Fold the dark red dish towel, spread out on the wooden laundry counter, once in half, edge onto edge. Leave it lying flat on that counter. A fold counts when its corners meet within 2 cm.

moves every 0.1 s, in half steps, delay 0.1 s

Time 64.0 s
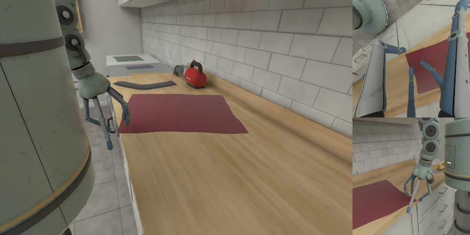C528 R452588392532594516584465542056t500466691i636456668m520528692r480527691l368457671e434467401

R497528498i504499496l495498495
R498522496
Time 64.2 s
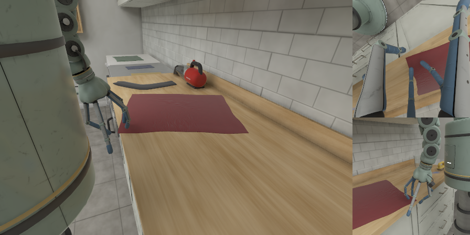C528 R451591392532593516584464542056t500466691i637455667m520528692r480527691l368457671e433470401

R498516499i502499498l495498495
R499510502i503499497l495498495
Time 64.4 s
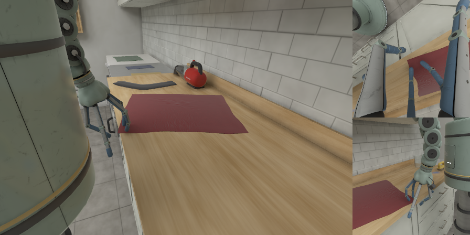C528 R451593392532593516584464542056t500466691i637456667m520528692r480527691l367457671e433472401

hold
Ri501500499
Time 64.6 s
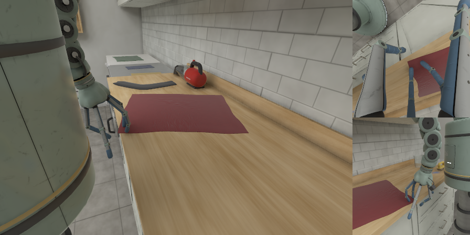C528 R451593392532593516584464542056t500466691i637455667m520528691r480527691l367457670e433472401

R502500501l495498495
Rt500502500m498498500r502498500
R500502500t500504500m497496500r503496500
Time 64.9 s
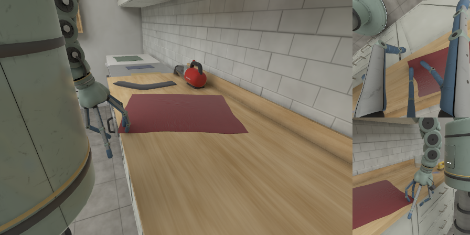C528 R451593392532593516584464542055t500466691i636456667m520527691r480527691l366457670e433472401

R498504499m497496500
R497502498t500504500m497496500r503496500
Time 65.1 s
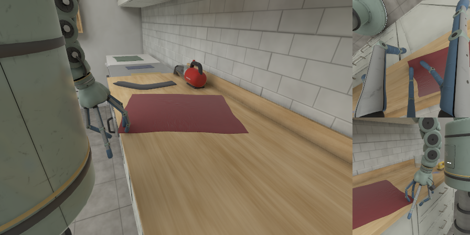C528 R451593392532593516583464542052t500469691i636456668m519527692r481527692l366456670e433473401

R497502498t500504501m497495500
R496502499t500504501m496495500r503495500
